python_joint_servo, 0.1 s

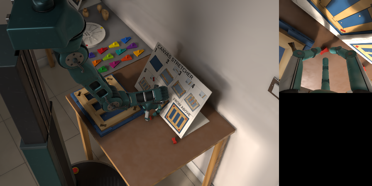R joints -20 15 63 38 -90 70, 384 182 37, 0 0 -100, 59 -81 0, 30, tips 0 -23 152, 20 12 152, -20 12 152. Torso joints 827. Base. Camera 244 -859 1457, 5 64 -76, 100 -8 0
arm.servo_j([-0.349, 0.255, 1.095, 0.664, -1.578, 1.214])
arm.gripper.move(0.030)
arm.move_thumb(0.000, -0.023, 0.152)
arm.move_index(0.020, 0.012, 0.152)
arm.move_middle(-0.020, 0.012, 0.152)
torso.move(0.827)
base.move(0.000, 0.000, 0.000)

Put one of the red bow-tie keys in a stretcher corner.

arm.servo_j([-0.348, 0.271, 1.022, 0.667, -1.527, 1.185])
arm.move_index(0.020, 0.011, 0.152)
